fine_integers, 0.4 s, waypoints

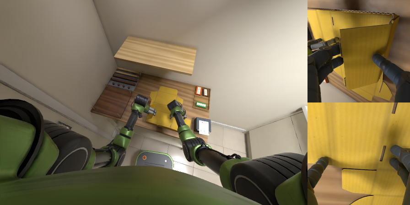R 495 -155 19, 0 1 -100, -2 100 1, 105, tips 0 -61 146, 12 60 147, -12 60 146. L 461 82 130, 4 -51 -86, 21 85 -49, 48, tips 0 32 145, 12 -33 146, -12 -33 146. Base. Head 8 61. Camera 98 9 981, 48 7 -88, 14 -99 0
49451,-15487,1886,-361,31373,126,10452,0,-6148,14575,1151,5997,14677,-1152,6031,14628,46112,8241,12956,2917,29316,-7957,4770,0,3194,14539,1151,-3276,14643,-1152,-3296,14631,0,0,0,1371,10654

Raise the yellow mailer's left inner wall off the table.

49343,-15445,1879,-361,31371,130,10904,0,-6357,14575,1151,6252,14677,-1151,6300,14631,47258,15022,13750,2916,29299,-7991,4859,0,3352,14539,1151,-3239,14636,-1151,-3282,14680,3,5,0,1371,10654
